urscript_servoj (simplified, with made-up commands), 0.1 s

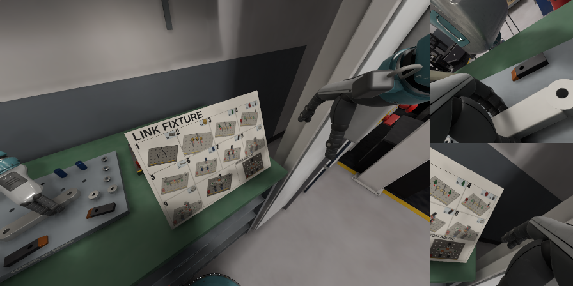R joints 115 58 -69 135 84 -100 75, 405 -208 278, 0 0 -100, 100 0 0, 96, tips 15 -12 123, 21 106 124, 4 106 125. L joints 59 87 -63 82 121 -96 -122, 326 506 39, 0 0 -100, 42 91 1, 40, tips 15 -19 124, 21 -71 126, 4 -77 125. Torso joints 277. Base. Camera 162 2 476, 72 2 -69, 3 -100 0
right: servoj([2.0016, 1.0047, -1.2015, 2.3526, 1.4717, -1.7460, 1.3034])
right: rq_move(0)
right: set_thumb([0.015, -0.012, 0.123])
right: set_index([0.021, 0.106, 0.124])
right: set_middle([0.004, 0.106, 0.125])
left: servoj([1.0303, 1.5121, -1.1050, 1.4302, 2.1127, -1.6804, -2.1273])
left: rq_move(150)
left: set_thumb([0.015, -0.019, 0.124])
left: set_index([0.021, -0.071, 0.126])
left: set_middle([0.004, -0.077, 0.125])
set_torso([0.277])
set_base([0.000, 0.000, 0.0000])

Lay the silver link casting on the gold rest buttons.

left: rq_move(200)
left: set_thumb([0.018, -0.049, 0.115])
left: set_index([0.020, -0.052, 0.120])
left: set_middle([0.004, -0.066, 0.122])
set_base([0.000, 0.000, 0.0001])
